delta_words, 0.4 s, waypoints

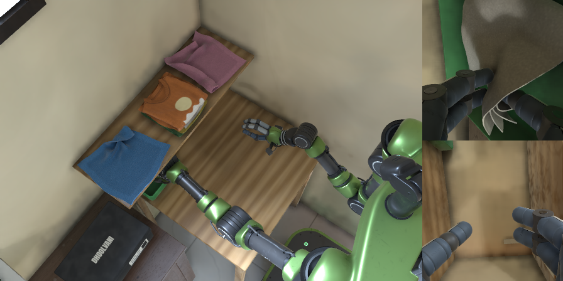R 78 1492 781, -94 4 35, -3 -100 2, 40, tips 0 -30 145, 12 28 146, -12 28 147. L -325 1641 661, -64 70 33, 57 71 -41, 1, tips 0 10 145, 12 -8 147, -12 -9 147. Base. Camera 2493, -4 90 44, 100 4 0

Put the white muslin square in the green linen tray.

R near 1 tipnear 1 open 1t500499500i500501500m500500500 L left 4 up 4 away 2 tipaway 1 tipleft 1 open 22t500511500i500489500m500490500 B501500500
